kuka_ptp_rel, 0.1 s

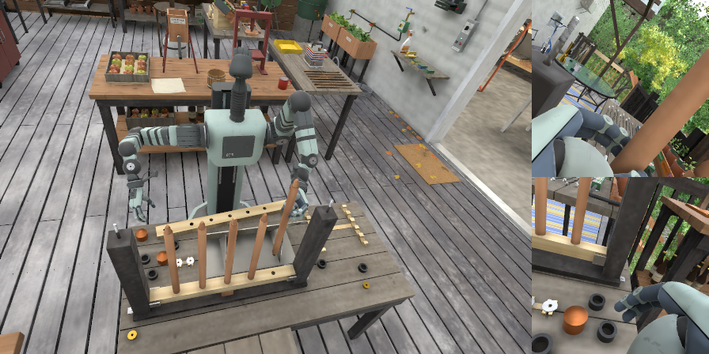R joints 123 135 77 137 68 4 -54, 301 -400 821, 20 45 -87, 91 -42 0, 65, tips 13 0 104, 20 78 105, 5 78 105, -8 34 55. L joints 154 -4 -6 118 -42 47 62, 585 71 1092, 49 -87 -2, -87 -49 0, 20, tips 13 -22 104, 20 -54 105, 5 -55 105, -8 -35 47. Torso joints 610. Base. Camera 1131 -265 1814, -67 29 -68, 26 95 15

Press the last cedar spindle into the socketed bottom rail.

R: GRIP(65.6)
L: PTP_REL {A1 -2.65, A2 -0.09, A3 1.48, A4 -0.53, A5 3.16, A6 3.09, A7 1.42}
L: GRIP(5.0)
